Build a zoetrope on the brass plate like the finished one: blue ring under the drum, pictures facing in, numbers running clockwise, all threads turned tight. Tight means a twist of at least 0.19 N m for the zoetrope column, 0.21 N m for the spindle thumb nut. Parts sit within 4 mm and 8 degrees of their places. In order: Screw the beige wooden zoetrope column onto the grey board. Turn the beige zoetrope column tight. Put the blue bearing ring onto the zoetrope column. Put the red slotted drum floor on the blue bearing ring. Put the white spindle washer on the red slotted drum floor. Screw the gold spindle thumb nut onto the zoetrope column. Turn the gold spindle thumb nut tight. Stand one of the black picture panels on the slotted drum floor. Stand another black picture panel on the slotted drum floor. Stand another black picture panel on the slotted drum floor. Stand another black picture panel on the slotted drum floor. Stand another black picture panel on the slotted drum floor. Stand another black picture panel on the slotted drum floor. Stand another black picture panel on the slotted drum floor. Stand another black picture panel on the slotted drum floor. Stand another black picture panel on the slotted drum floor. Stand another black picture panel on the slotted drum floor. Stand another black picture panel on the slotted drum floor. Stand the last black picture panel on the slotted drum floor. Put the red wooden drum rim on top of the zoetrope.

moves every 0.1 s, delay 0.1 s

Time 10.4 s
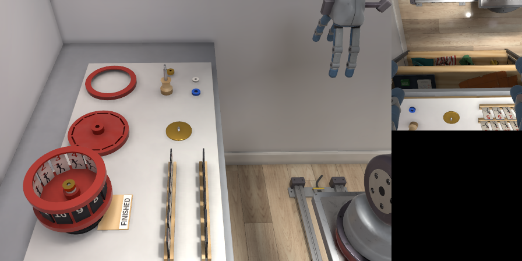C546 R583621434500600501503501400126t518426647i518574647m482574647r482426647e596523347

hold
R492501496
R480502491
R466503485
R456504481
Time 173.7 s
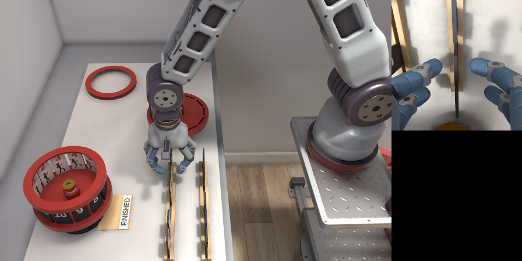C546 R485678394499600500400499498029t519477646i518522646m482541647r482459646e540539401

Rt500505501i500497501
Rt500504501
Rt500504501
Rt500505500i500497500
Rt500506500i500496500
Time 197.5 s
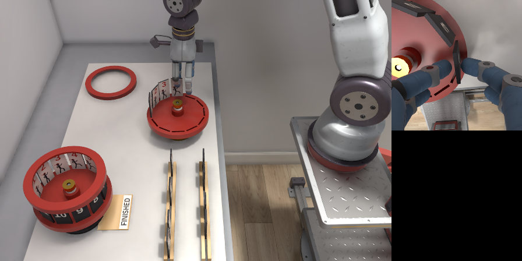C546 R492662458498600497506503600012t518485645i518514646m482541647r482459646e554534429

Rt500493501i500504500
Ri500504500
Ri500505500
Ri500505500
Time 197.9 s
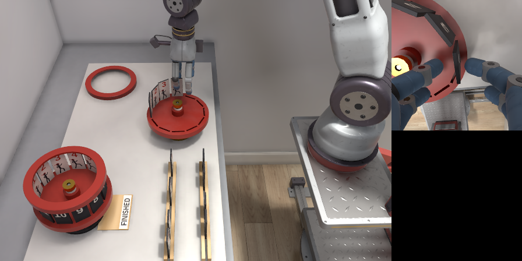C546 R492662458498600497506503600024t518477646i518518646m482541647r482459646e554534429

Ri500504501
hold
hold
R500488500
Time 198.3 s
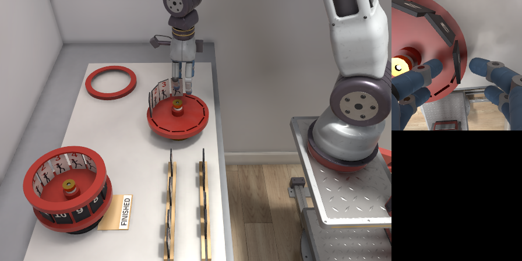C546 R492662458498600497506503600029t518477646i518522647m482541647r482459646e554534429

R501476497500498500500
R506477484501486500500
R509488470501472499500
R513501460501464499500
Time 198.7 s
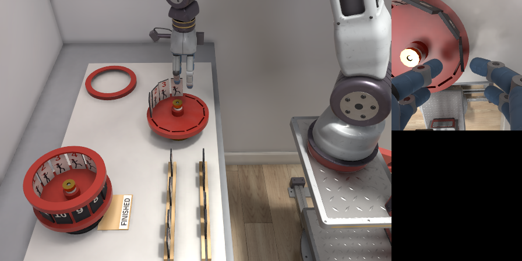C546 R494654454498600498492502600029t518477646i518523647m482541647r482459646e560530423

R515511456500460500500
R516516454500458500500
R515517454500457500500
R515516453500458500500
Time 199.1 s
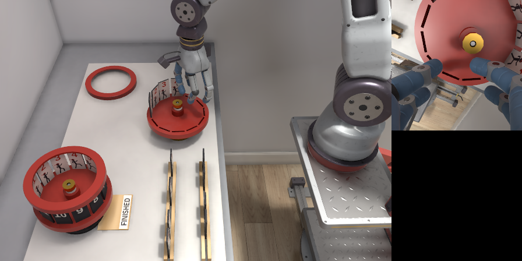C546 R500659435500600499437501577029t518477646i518523647m482541647r482459646e563528416

R516516454500458500500
R515516455500459500500
R514515457500461500500
R512512465500468500500
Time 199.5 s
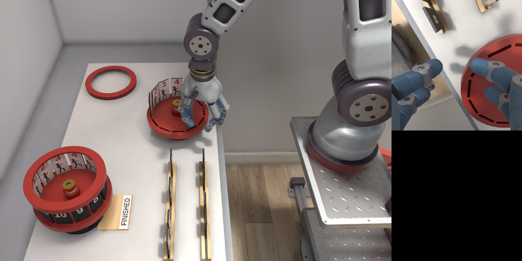C546 R506666415500600500403500526029t518477646i518523647m482541647r482459646e563528409

R509509476499477500500
R504504488499488500500
R501501496
hold
